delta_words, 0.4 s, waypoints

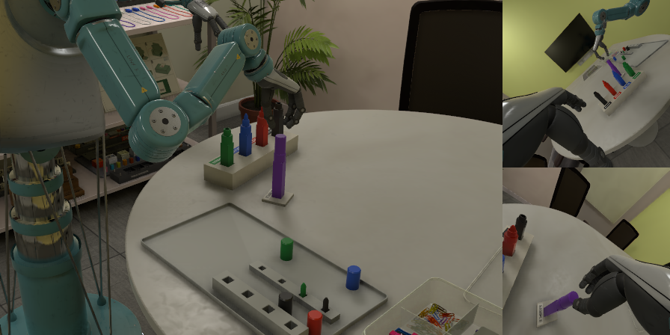R 76 546 1318, 0 100 1, 94 0 35, 21, tips 16 28 125, 22 64 125, 4 65 125. L -105 513 1801, 19 97 -18, -72 26 64, 96, tips 15 12 123, 21 -106 124, 4 -106 125. Base. Camera 747, 1 45 89, 100 -2 0

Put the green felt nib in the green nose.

R right 14 down 13 near 153 cw 6 tipleft 1 open 1t500500500i500500500m500501501 L right 0 B500500500
